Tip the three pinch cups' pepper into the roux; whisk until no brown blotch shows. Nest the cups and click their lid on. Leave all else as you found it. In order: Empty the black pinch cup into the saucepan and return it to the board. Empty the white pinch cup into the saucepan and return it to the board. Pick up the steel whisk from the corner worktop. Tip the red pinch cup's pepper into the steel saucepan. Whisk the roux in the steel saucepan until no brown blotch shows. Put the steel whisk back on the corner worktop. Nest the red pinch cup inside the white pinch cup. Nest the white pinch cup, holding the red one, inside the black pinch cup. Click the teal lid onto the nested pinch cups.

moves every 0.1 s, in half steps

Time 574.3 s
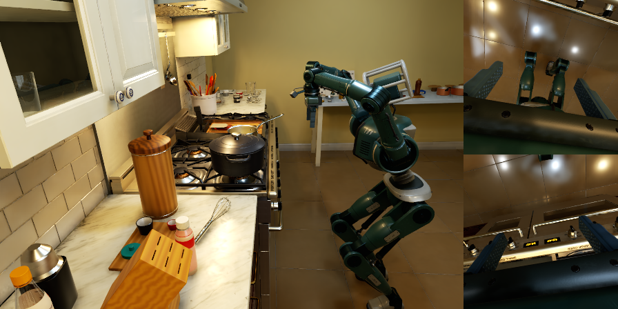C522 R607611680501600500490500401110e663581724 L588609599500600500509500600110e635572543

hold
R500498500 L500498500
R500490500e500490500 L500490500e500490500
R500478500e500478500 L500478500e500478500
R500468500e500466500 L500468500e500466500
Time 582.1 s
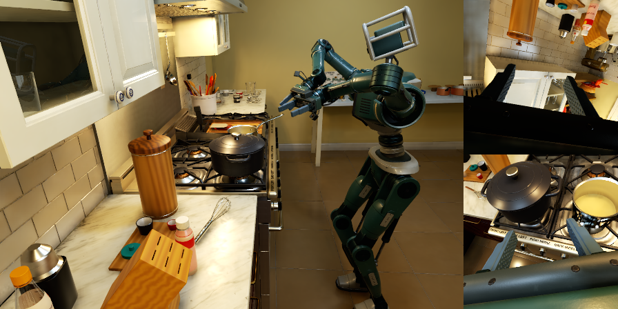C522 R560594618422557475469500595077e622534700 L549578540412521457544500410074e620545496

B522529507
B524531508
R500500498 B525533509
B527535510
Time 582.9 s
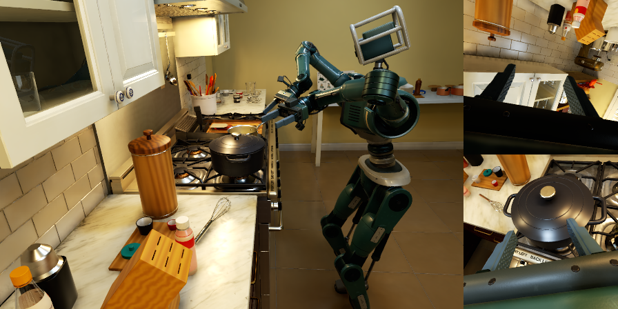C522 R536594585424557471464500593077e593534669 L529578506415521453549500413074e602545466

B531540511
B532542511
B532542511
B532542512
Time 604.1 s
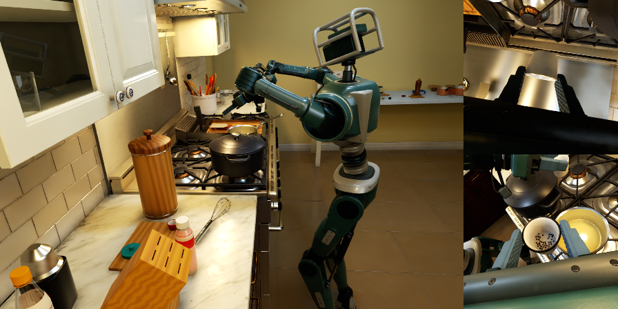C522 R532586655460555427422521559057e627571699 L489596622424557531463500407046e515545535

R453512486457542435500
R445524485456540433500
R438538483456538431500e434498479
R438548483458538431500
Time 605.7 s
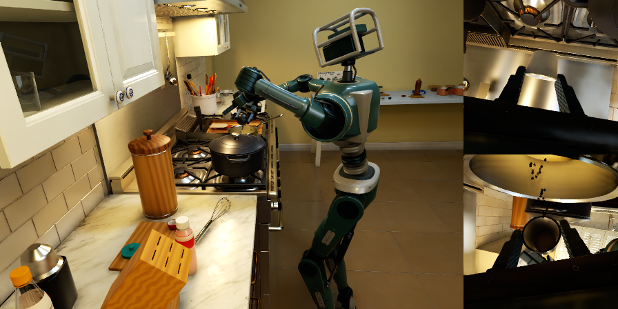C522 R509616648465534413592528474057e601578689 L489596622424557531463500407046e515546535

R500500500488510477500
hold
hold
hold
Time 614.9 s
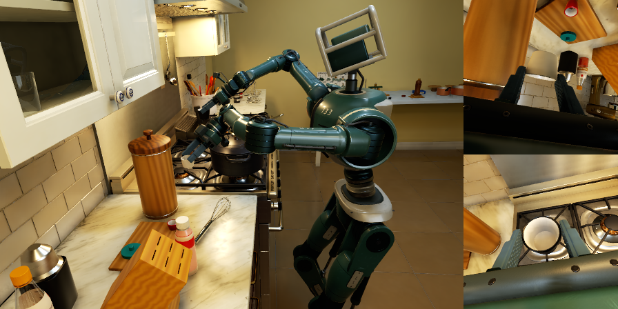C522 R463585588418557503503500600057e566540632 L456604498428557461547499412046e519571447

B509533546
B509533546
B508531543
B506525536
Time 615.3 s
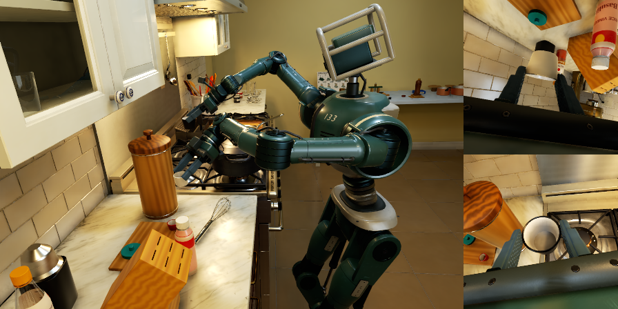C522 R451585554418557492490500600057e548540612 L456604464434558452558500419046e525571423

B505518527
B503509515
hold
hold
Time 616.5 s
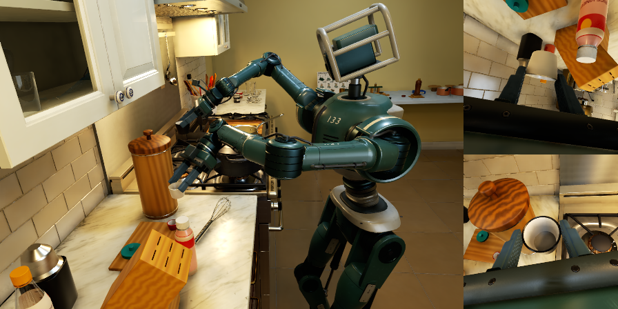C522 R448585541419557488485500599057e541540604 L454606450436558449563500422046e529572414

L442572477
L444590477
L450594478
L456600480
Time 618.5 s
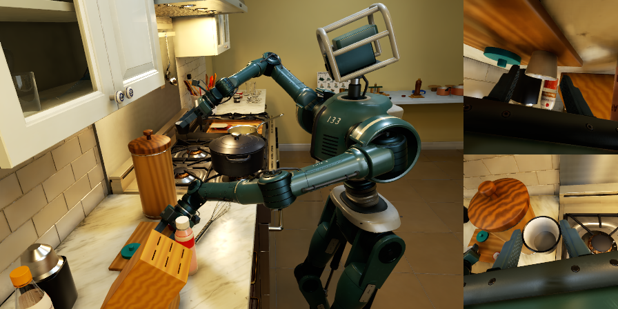C522 R448585541419557488485500599057e541540604 L434651441436557449562500422063e526597425

hold
L500498502
L504486504
L507470507500502498500
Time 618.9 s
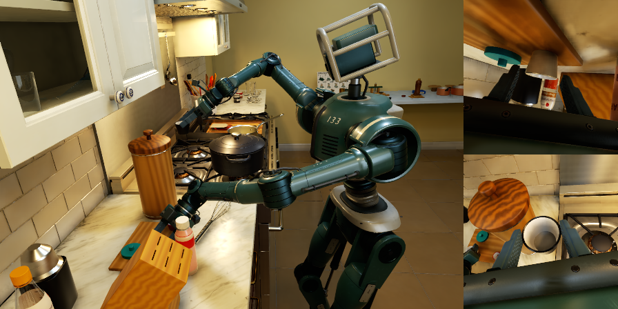C522 R448585541419557488485500599057e541540604 L435650442436557449562500422063e526597425

L511456507495508488500
R502500498 L515450509490514475500
R503508486e490508497 L517454507485524459500
R507516467498500498500e477516494 L516462503482534449497
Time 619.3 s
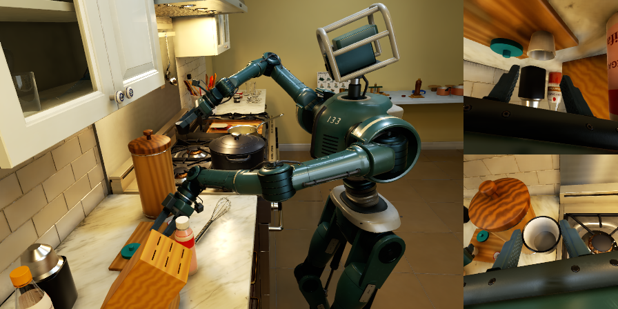C522 R449586540419557488485500599057e541541604 L438641443441564451553485416063e526590423

R512526449498498498500e465522487 L518470501481540445500
R514530433498498498500e456526480 L518472503483544445500
R516534426498498498500e452530472 L520474504486548447500
R518534424496498496500e453522464 L520474504490550449497
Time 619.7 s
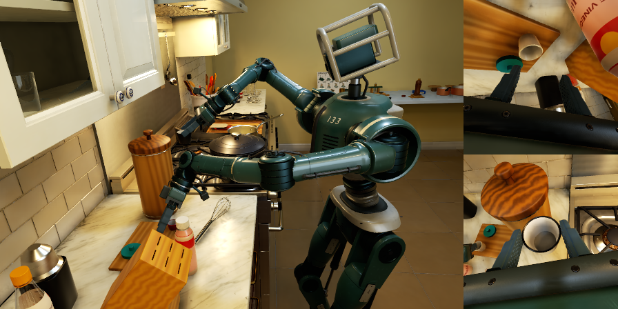C522 R452592528420558486484501599057e532546599 L442635444455579458515460409060e526583422

R516534426496498496500 L522476504492552450500
R516534426498496496500 L524478504496554454500
R516536424498496496500 L524480504499558458500
R514536427496498498500e467502443 L524482502501560460500
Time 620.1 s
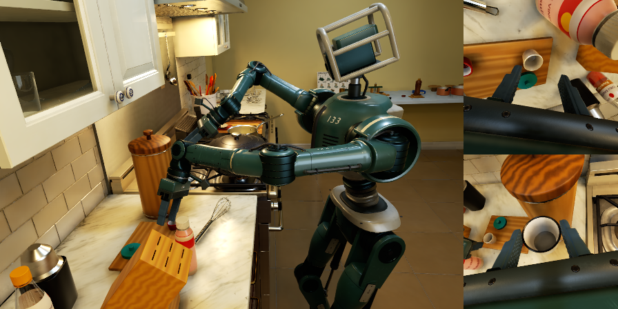C522 R455599512422560483482504598057e524547589 L447630445470590470467460415057e526578420

R514538427496498498500e467504437 L524482504505562461500
R512538427496496498500e469508440 L525484506507562465496
R510538427496494496500 L527484506509564469500
R504542429498494496500 L527486506512566473500
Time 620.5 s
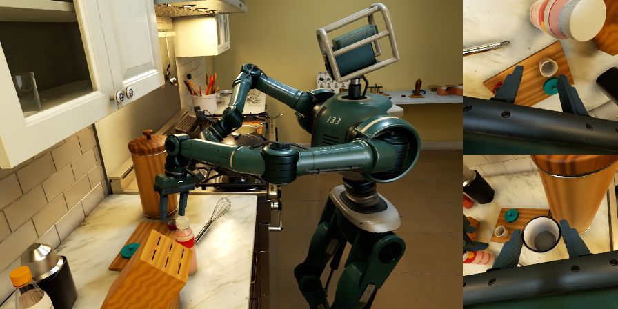C522 R457607497423561480480507598057e517549577 L452627446483597484425477438053e527577418

R492546432496492498500 L527486506516568475500
R477548442496490500500 L527490506518568478500
R458546457498488500500e479532462 L527492506519566482500
R447542466500488502500e483530465 L527490506521566486497
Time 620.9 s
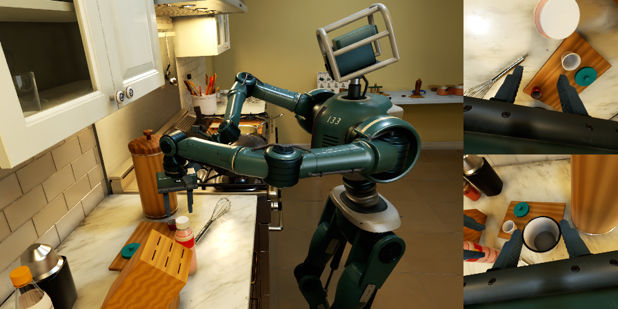C522 R453616485425561474474509596057e512556567 L457624447496600501402496479053e528577415

R450542458502488504500e482532455 L527490508523568488500
R460544449504490504500 L529492506525568490497
R462550451506490503500 L533492505526564494500
R459554465506492503500 L543494505526556498494
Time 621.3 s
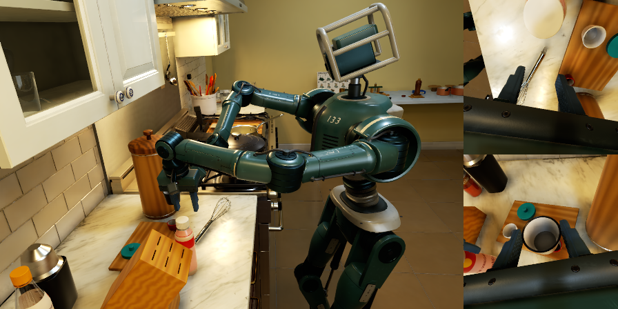C522 R444626475426561470467506594057e508563557 L463622448507598518403502526048e529579412

R450554480506492505500 L567502505516538499500
R441550487504494506500 L587510503506516500500
R440548481502494504500e494548452 L578524502
R442546473502496504500e499548440 L556530499
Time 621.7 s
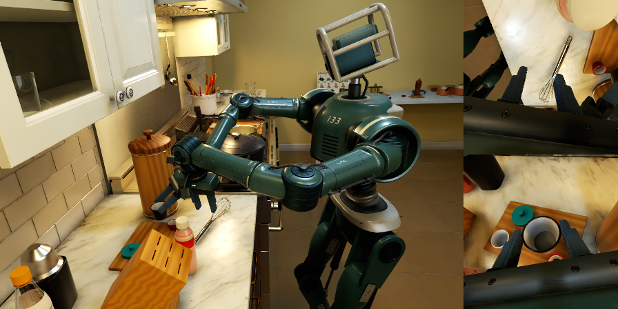C522 R433637471426559469462502593057e507573548 L479624449511597523410500543042e536583398

R447546466502496506500e505552437 L528524500
R455548468
R472548480500498502500 L500500502
R487546493
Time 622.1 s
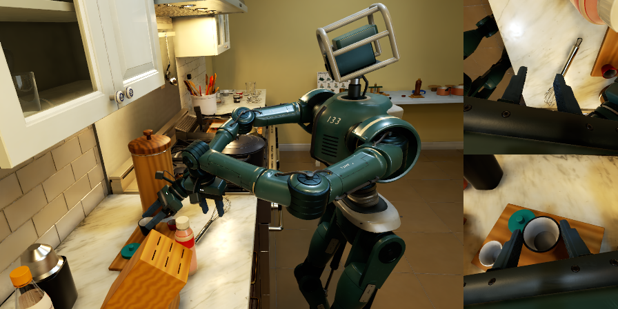C522 R424647465425558468460500592057e508584536 L482628449511597523409500542042e538585395

R496532500
R500518500
hold
hold
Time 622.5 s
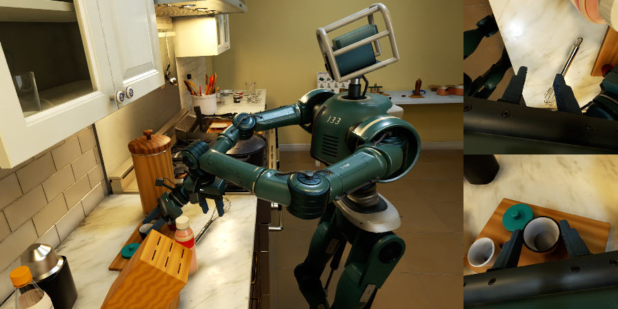C522 R423652465425558467460500592057e509588535 L482627449511597523409501542042e538585395

hold
R500500500500500500517
hold
hold
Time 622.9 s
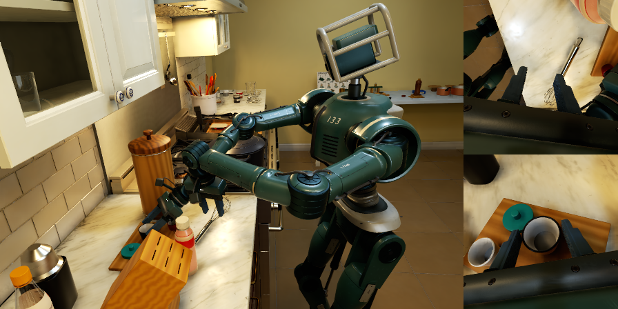C522 R423652465425558467460500592067e509588535 L482627449511597523409501542042e538585395

hold
hold
hold
hold
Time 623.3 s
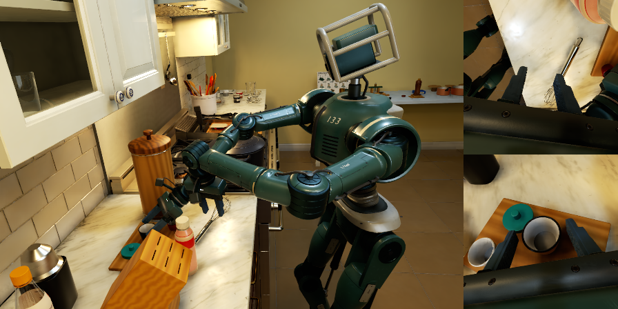C522 R423652465425558467460500592074e509588535 L482627449511597523409501542042e538585395

hold
R502492502
R506480503
R514460505
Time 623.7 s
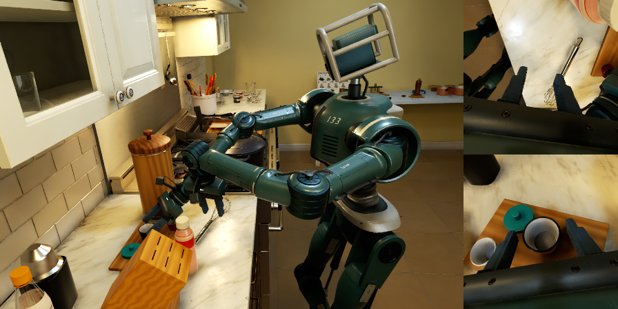C522 R424650465425558467460500592074e508586536 L482627449511597523409501542042e538585395

R527442508e493442533 Le500502500
R541426515500500498496
R556422521502500496500
R565426531503500494497
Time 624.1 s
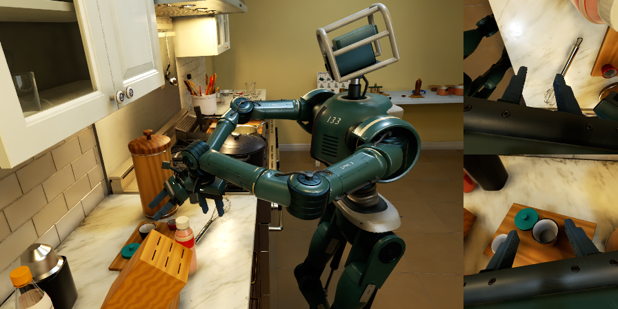C522 R432636468426559467460500592070e507573545 L482627449511597523409501542042e538585395

R570430540503500494500e511420565
R572438550503500494497e516426569
R571450560503500494500e520438575
R568460571503500492496e525448580 L489508515
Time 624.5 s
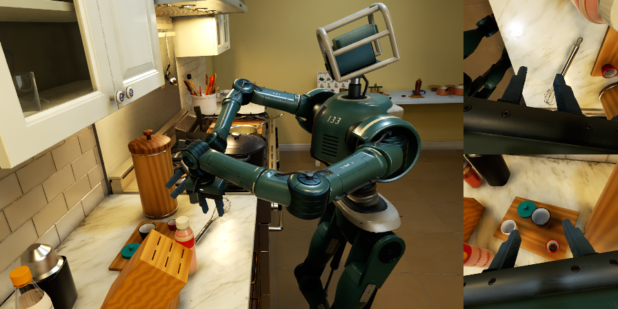C522 R446623478428562469460500592065e510558559 L482627449511597523409501542042e538585395

R565468579503500492500e529456586 L469524543
R556482590503500490496e533466590 L457542562
R540498597505500490500e533482586 L457556562
R519510587505500490500e528494574 L460566555
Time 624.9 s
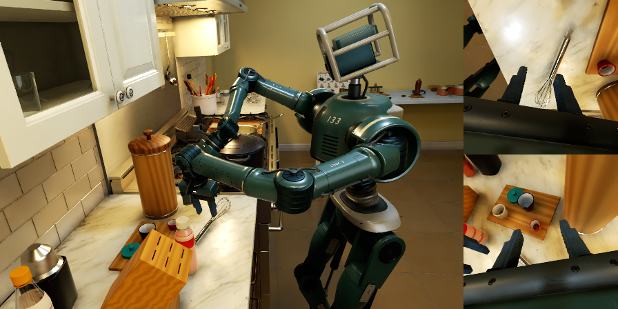C522 R458618496432567470460500592057e516551578 L475635460512597523409501542042e532588406

R495518563503500492500e516510549 L466574549
R483520540503500494500e504518528 L475560536
L487534517
R496502504
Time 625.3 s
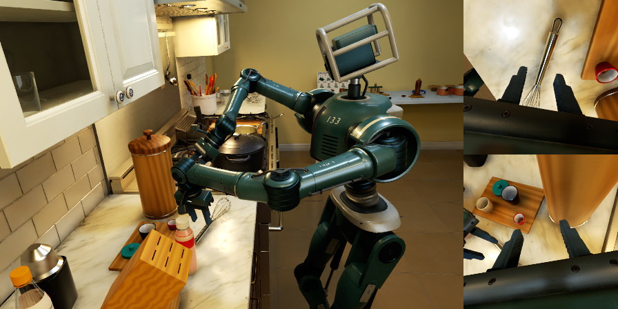C522 R456621505435570471460500592057e518554585 L469646467511597523409501542042e528593416

hold
L500498500
L497514506
L495540516500504500500
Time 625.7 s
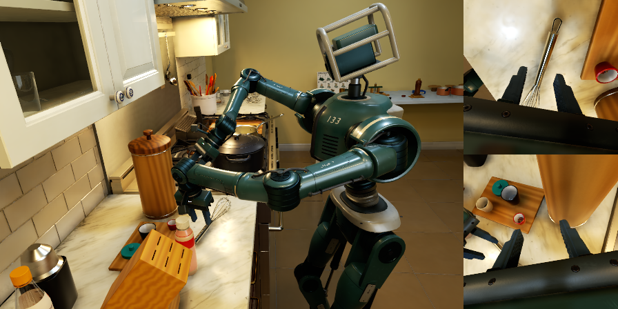C522 R456621505435570472460500592057e518554585 L469647467511597523409500542042e528593416

L498560520
L502560520
L503546514
L505528508
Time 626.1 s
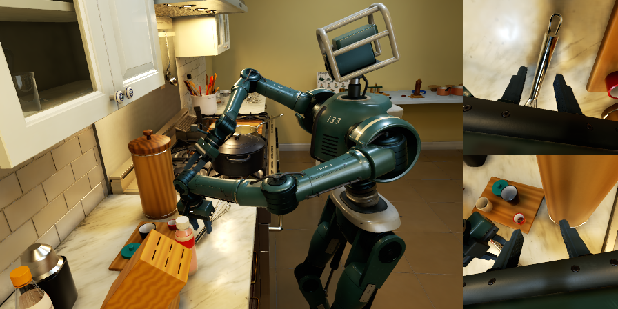C522 R456621505435571472460500592057e518554585 L469658471512597523410500544042e528598421

L502512502
hold
hold
L500500500502500500467
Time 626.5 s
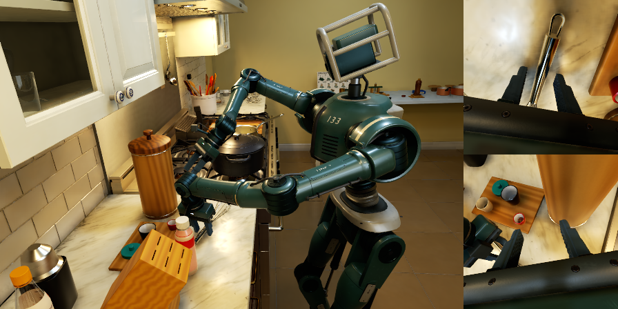C522 R456621505435570472460500592057e518554585 L469660471511597523410500544042e528599421

hold
hold
hold
hold
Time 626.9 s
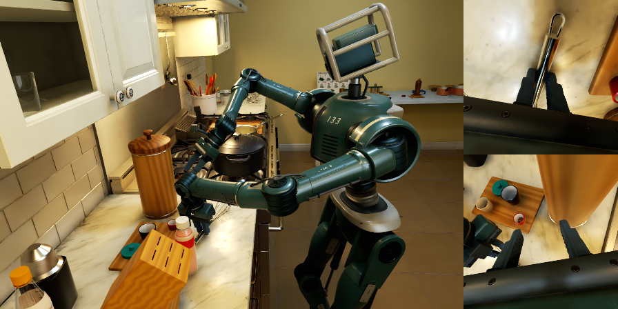C522 R456621505435570472460500592057e518554585 L469660472511596524410500544016e528599421

hold
hold
hold
L500484500
